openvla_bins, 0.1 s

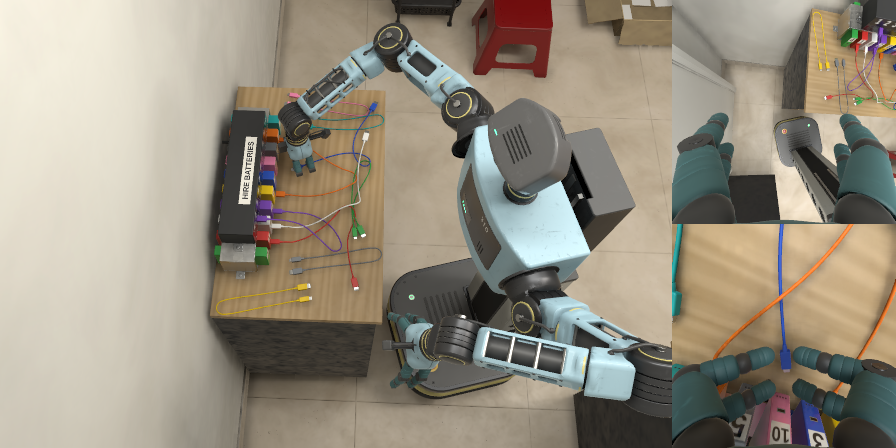R -101 -175 1830, 1 40 92, 32 87 -38, 15, tips 19 -16 109, 19 16 109, -19 16 110, -19 -16 109. L 132 250 1287, -32 25 91, -1 -97 25, 112, tips 19 66 131, 19 -66 131, -19 -66 131, -19 66 131. Base. Camera 2435, -1 -40 -92

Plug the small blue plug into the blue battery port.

129 130 135 130 127 126 34 128 128 128 128 128 128 128 128 128 128 128 128 128 128 128 128 128 128 255 128 128 128 128 128 128 128 128 128 128 128 128 128 128 128
